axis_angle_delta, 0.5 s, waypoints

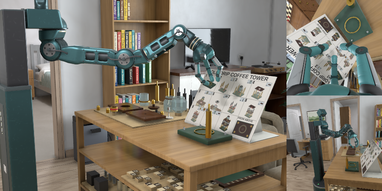R 592 -507 1070, 31 -18 -93, -27 93 -27, 36, tips 0 -26 152, 23 13 152, -23 13 152. Base. Camera -473 -1608 1273, 54 83 -18, 84 -54 -1

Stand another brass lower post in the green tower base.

position: 11.1 14.7 2.6; rotation: -0.09 0.13 0.99 19.2; gripper: 3.6; index: 0.0 0.0 0.0; middle: 0.0 0.0 0.0
base: 0.0 0.0 0.0
